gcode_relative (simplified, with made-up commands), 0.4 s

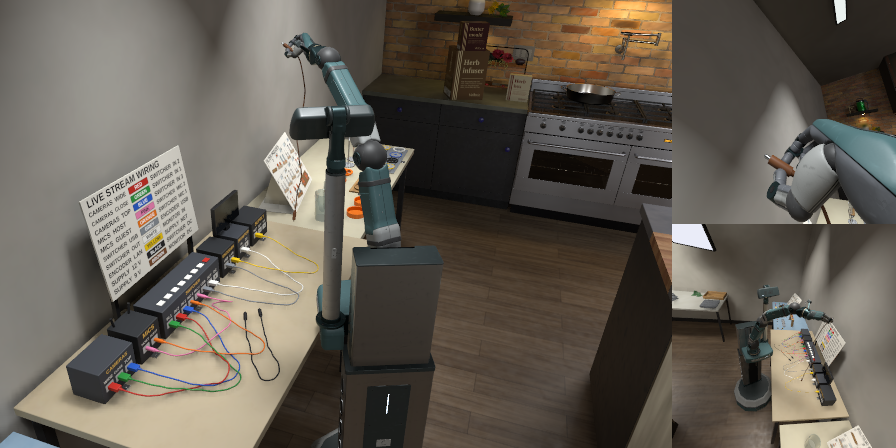R 616 286 1669, 54 74 -39, 80 -31 52, 2, tips 19 34 106, 19 56 108, 6 45 63. Base. Camera -1335 308 2043, 87 -10 -48, -9 -100 3

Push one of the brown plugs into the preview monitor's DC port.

G91 G1 X-0.3 Y0.9 Z0.2 A0.0 B0.0 C0.0 S0.0
M100 (base) 69.8 -1.4 -2.4
